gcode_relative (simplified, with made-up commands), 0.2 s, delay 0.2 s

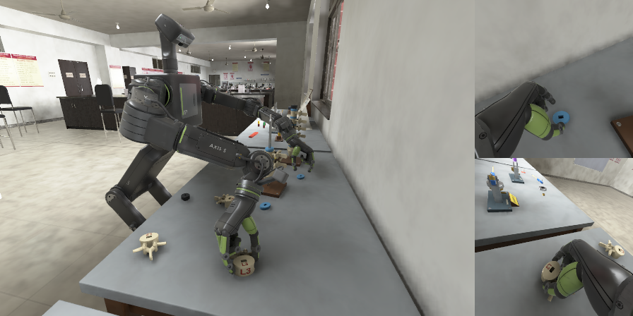R 476 -558 23, 28 -24 -93, -68 -73 -2, 29, tips 15 16 124, 15 75 125, 7 44 74, -10 40 66, -22 40 60. L 610 11 41, -2 -40 -92, -100 7 0, 27, tips 15 -18 124, 15 -77 125, 6 -44 75, -10 -40 66, -22 -39 59. Base. Camera 565 -941 391, -24 92 -31, 97 25 -1

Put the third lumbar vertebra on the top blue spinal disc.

T1 G91 G1 X0.0 Y0.0 Z0.0 A0.0 B0.0 C0.0 S11.4
T1 M100 (thumb) 0.0 5.0 -1.0
T1 M100 (index) 1.0 -4.5 -2.0
T1 M100 (ring) 0.0 0.0 -1.0
T1 M100 (little) 0.1 0.0 -1.1
T2 G91 G1 X0.0 Y0.0 Z0.0 A0.0 B0.0 C0.0 S27.6
